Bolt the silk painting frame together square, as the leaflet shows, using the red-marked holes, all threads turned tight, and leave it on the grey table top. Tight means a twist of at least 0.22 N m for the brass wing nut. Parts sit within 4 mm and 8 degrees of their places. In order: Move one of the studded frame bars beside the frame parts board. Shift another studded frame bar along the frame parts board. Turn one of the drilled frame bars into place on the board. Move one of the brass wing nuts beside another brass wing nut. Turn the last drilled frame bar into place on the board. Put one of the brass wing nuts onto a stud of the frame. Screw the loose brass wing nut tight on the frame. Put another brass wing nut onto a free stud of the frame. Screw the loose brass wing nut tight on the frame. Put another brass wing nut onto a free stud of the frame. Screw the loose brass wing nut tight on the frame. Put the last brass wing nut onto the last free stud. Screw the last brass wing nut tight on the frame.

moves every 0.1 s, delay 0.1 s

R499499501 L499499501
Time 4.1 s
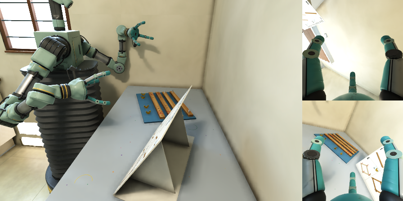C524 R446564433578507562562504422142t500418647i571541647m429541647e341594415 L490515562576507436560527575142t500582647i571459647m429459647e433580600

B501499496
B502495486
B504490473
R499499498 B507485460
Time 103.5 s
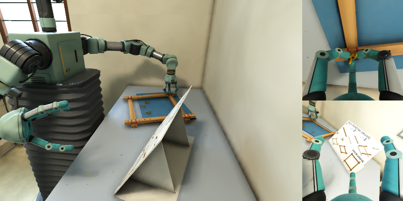C524 R439564356591507541541504409142t500418647i571541647m429541647e333594364 L537616543500600500417500445016t500516632i513492633m487492632e472535559

Lt500503500i503499500m498498500
Lt500504499i504498499m496498499
Lt500508500i508496500m493496500
Lt500511501i510494500m490495501
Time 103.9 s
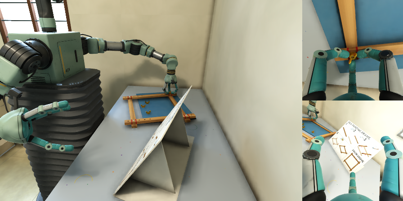C524 R439564356591507541541504409142t500418647i571541647m429541647e333594364 L537616543500600500417500445022t500520632i516491633m484490632e472535559

Lt500508501
Lt500504500
hold
L498499501500487500500
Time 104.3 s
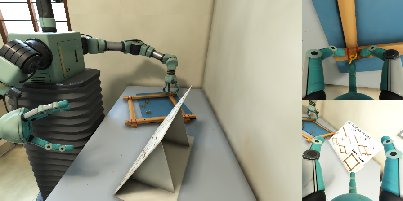C524 R439564356591507541541504409142t500418647i571541647m429541647e333594364 L537616543500600500417500445041t500529633i525486633m476486633e472535559

L498499501500464500500
L498499501500443500500
L499499500500431500500
L499499500500427500500
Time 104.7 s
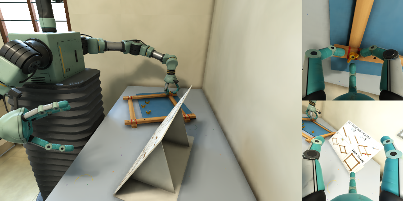C524 R439564356591507541541504409142t500418647i571541647m429541647e333594364 L537616543500600500446500416042t500529633i526486633m475486633e472535559

L498499500500426500500
L498499500500425500500
L498498500500425500500
L498498500500425500500
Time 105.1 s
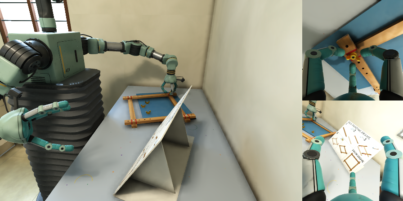C524 R439564356591507541541504409142t500418647i571541647m429541647e333594364 L537616543500600500527500404042t500529633i526486633m475486633e472536560

L498498500500425500500
L498499500500425500500
L499499500500425500500
L499499500501425500500
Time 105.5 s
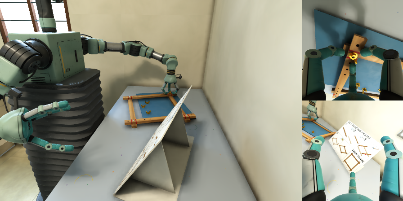C524 R439564356591507541541504409142t500418647i571541647m429541647e333594364 L537616543500600500590500457042t500529633i526486633m475486633e471537560

L499498499500425500500
L499498499500425500500
L499498499500425500500
L499499500500425500500
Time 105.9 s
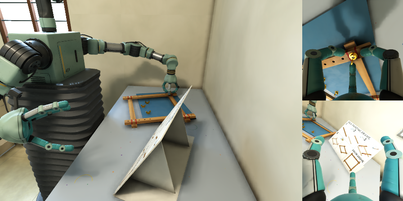C524 R439564356591507541541504409142t500418647i571541647m429541647e333594364 L537616543500600500592500540042t500529633i526486633m475486633e471539560

L499499499500425500500
L499499499500425500500e500510498
L500499500500425500500
L499499500500425500500
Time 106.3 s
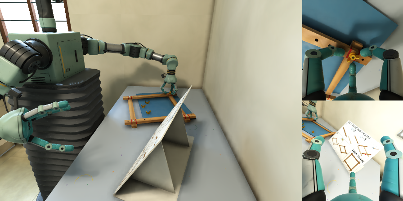C524 R439564356591507541541504409142t500418647i571541647m429541647e333594364 L537616543500600500530500595042t500529633i526486633m475486633e471540560

L500499500500425500500
L499498500500425500500
L500499500500425500500
L500498501500438500500
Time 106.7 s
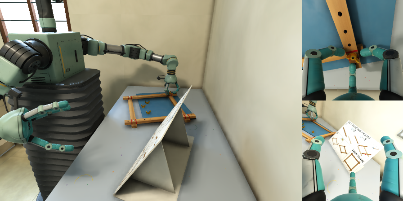C524 R439564356591507541541504409142t500418647i571541647m429541647e333594364 L537616543500600500448500585042t500529633i526486633m475486633e470543560

L499499501500460500500
hold
hold
L499498500
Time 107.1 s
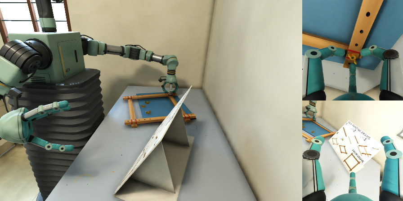C524 R439564356591507541541504409142t500418647i571541647m429541647e333594364 L538616543500600500416500554042t500529633i526486633m475486633e470545560

hold
Lt500494500i496502500m504502500
Li495503500m505503500
Lt500494500
Lt500497500i495503500m505503500
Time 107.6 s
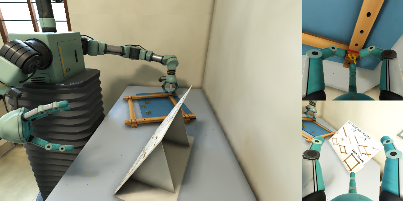C524 R439564356591507541541504409142t500418647i571541647m429541647e333594364 L538616543500600500415500553036t500525633i523487633m478487633e470545560

Lt500497500i495503500m505503500
Li495503500m505503500
Lt500497500i495503500m505503500
Lt500496500i495503500m505503500
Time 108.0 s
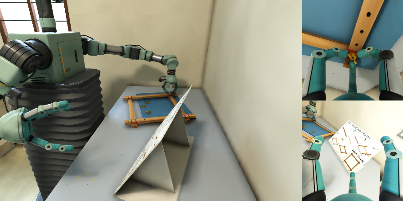C524 R439564356591507541541504409142t500418647i571541647m429541647e333594364 L538616543500600499416500553024t500521633i518490633m483490633e470545560

Lt500496500i495503500m505503500
Lt500496500i500500499m505503500
Lt500496500m501500500
Lt500499499i497502498m503502498
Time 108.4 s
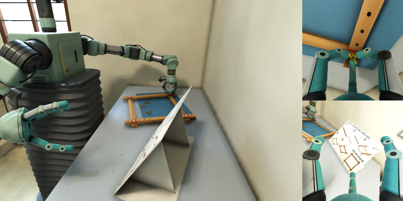C524 R439564356591507541541504409142t500418647i571541647m429541647e333594364 L538616543500600500415500553016t500517634i514492633m488493634e470544560

Lt500497497i492505496m506504495
Lt500495495i489507494m509507492
L499499500500504500500t500493495m510506492
L498499500500524500500t500494496i494504497m509505494
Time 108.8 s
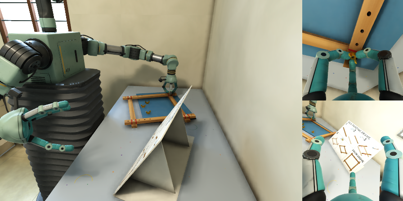C524 R439564356591507541541504409142t500418647i571541647m429541647e333594364 L538616543500600500416500554013t500517633i511493632m488493633e470545560

L498499500500546500500t500495497i496503498m507505495
L498499500500564500500
L498499500500572500500
L499499500500574500500
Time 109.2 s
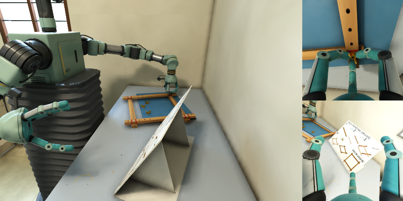C524 R439564356591507541541504409142t500418647i571541647m429541647e333594364 L537616543500600500452500588013t500517633i511493632m488493633e470544560

L499499500500575500500t500494496i496504497m508505493
L499499501500575500500i495505497m509506493
L499499501500575500500t500493495i494505496m510507492
L499499501500575500500
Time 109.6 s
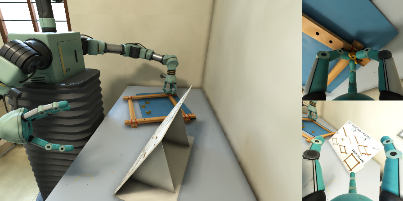C524 R438564356591507541541504409142t500418647i571541647m429541647e333594364 L537616542499600500535500594013t500517633i511493632m488493633e471542559

L499499501500575500500
L498499500500575500500
L498499500500575500500
L499499500500576500500
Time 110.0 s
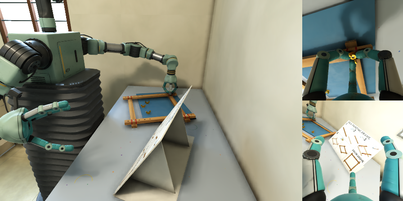C524 R439564356591507541541504409142t500418647i571541647m429541647e333594364 L537616543500600501597500525013t500517633i511493632m488493633e471539560

L499499500500576500500
L499499500500575500500
L499499500500575500500
L499499500500575500500i495505497m510508492
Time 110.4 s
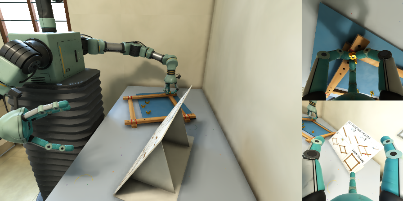C524 R439564356591507541541504409142t500418647i571541647m429541647e333594364 L537616543500600500583500444013t500517633i511493632m488493633e471538560

L499499500500575500500
L499499500500575500500
L499499500500575500500
L499499500500575500500
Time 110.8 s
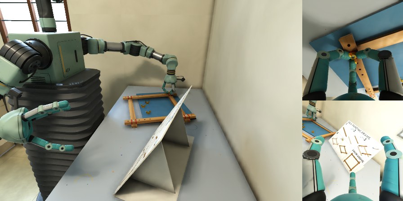C524 R439564356591507541541504409142t500418647i571541647m429541647e333594364 L537616543500600500522500402013t500517633i511494632m488493633e471537560

L499499500500576500500
L499499500500576500500
L499499500500572500500
L499499500500551500500t500492495i496504498
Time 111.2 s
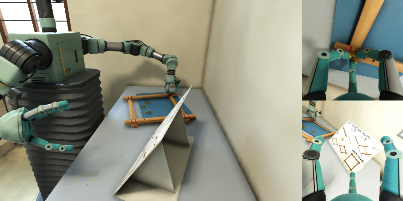C524 R439564356591507541541504409142t500418647i571541647m429541647e333594364 L538616543500600500441500420013t500517633i511494632m488494633e472536559

L499499500500528500500
Lt500493495i498503499m508507492
Li499502499m507507493
hold
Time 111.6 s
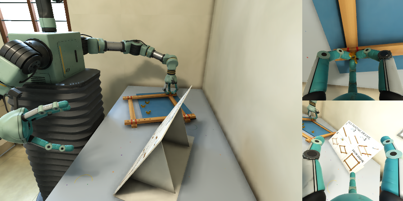C524 R439564356591507541541504409142t500418647i571541647m429541647e333594364 L538616543500600499417500444013t500517633i511494632m488494633e472535559

hold
Lt500497498i499501500m504504497
Lt500500501i499500500m500501500
Lt500502500i501499500m499499500
Lt500503500i503499500m497498500
Lt500505500i504498500m496497500
Lt500508500i509495500m491495500
Lt500510500i515492500m489493500
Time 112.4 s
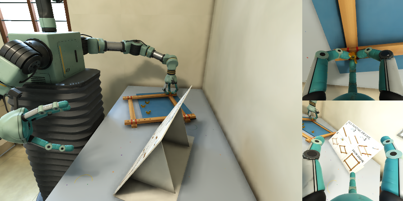C524 R439564356591507541541504409142t500418647i571541647m429541647e333594364 L538616543500600500417500444019t500520633i513492632m486492633e472535559

Lt500507499i511494500
Lt500503500
Li501499501
L499498500500487500500
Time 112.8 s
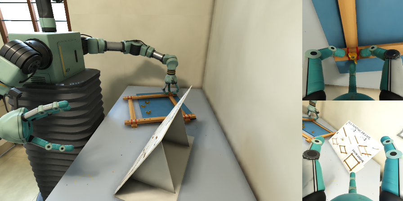C524 R439564356591507541541504409142t500418647i571541647m429541647e333594364 L538616543500600500417500444042t500529633i525485632m476486633e472535559

L498498500500464500500
L498498500500443500500
L498499500500430500500
L498499499500425500500
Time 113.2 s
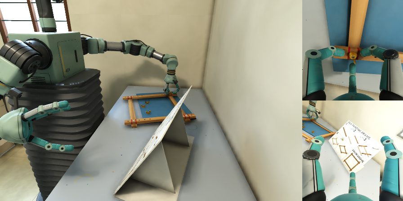C524 R439564356591507541541504409142t500418647i571541647m429541647e333594364 L537616543500600500438500421042t500529633i525485633m475485633e472536559

L498499499500424500500
L498498499500423500500
L498498499500423500500
L498499499501423500500
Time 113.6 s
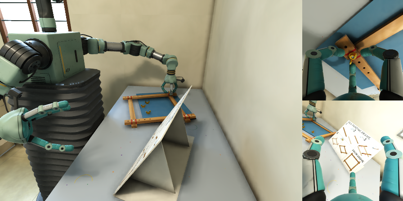C524 R439564356591507541541504409142t500418647i571541647m429541647e333594364 L537616543500600500519500402042t500529633i525485633m475485633e472537559

L499499499501423500500
L499499499500423500500
L500498499500423499500
L499498499500423499500
